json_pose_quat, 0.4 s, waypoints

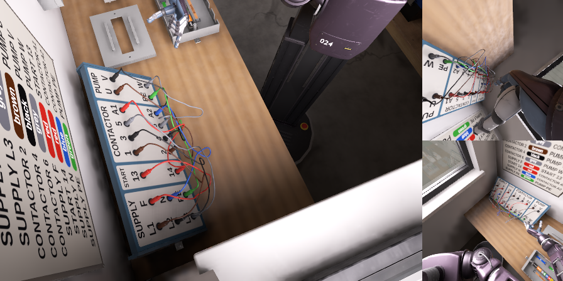R 246 -483 289, 93 -32 -19, 19 85 -49, 61, tips 13 -11 103, 13 89 104, 5 36 63, -8 33 56, -18 32 50. Base. Camera 750 -201 958, -33 -7 -94, -32 95 4
{"arm": {"position": [0.246, -0.483, 0.289], "rotation": [0.578, -0.074, 0.769, -0.264], "gripper": 0.061, "thumb": [0.013, -0.011, 0.103], "index": [0.013, 0.089, 0.104], "middle": [0.005, 0.036, 0.063], "ring": [-0.008, 0.033, 0.056], "little": [-0.018, 0.032, 0.050]}, "base": [0.000, 0.000, 0.000]}

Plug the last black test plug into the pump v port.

{"done": true}
